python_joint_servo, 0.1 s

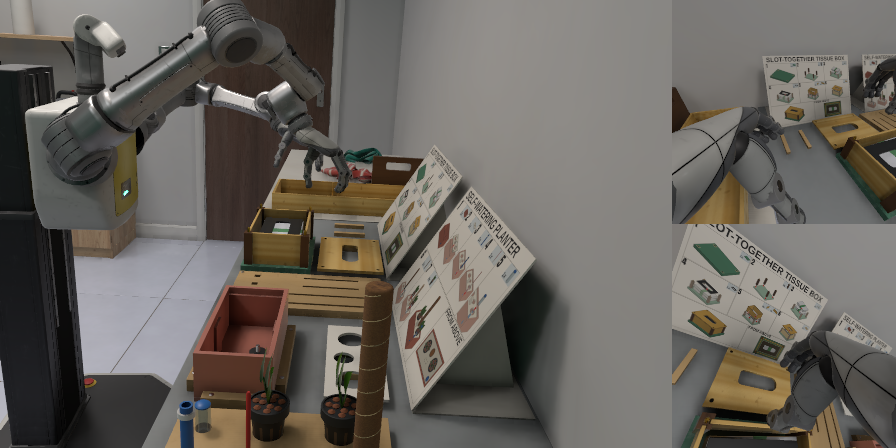R joints 127 35 -111 92 -88 71 -77, 615 -8 192, 1 -2 -100, 90 -43 2, 68, tips 12 9 134, 25 93 135, 6 94 135, -11 94 131. L joints 52 98 -57 109 -55 35 -165, 554 301 176, -6 -58 -81, -99 12 -1, 104, tips 8 13 132, 25 -114 134, 7 -114 134, -11 -116 130. Torso joints 571. Base. Camera 492 -1413 539, 11 95 -30, 99 -9 5
right.servo_j([2.223, 0.605, -1.945, 1.600, -1.527, 1.244, -1.342])
right.gripper.move(0.068)
right.move_thumb(0.012, 0.009, 0.134)
right.move_index(0.025, 0.093, 0.135)
right.move_middle(0.006, 0.094, 0.135)
right.move_ring(-0.011, 0.094, 0.131)
left.servo_j([0.912, 1.709, -1.000, 1.897, -0.962, 0.606, -2.887])
left.gripper.move(0.104)
left.move_thumb(0.008, 0.013, 0.132)
left.move_index(0.025, -0.114, 0.134)
left.move_middle(0.007, -0.114, 0.134)
left.move_ring(-0.011, -0.116, 0.130)
torso.move(0.571)
base.move(0.000, 0.000, 0.000)

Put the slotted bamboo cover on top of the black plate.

right.servo_j([2.186, 0.654, -1.950, 1.634, -1.592, 1.141, -1.433])
right.move_middle(0.006, 0.093, 0.135)
left.servo_j([0.912, 1.709, -1.000, 1.896, -0.962, 0.605, -2.888])
left.move_thumb(0.009, 0.013, 0.132)
left.move_middle(0.007, -0.115, 0.134)
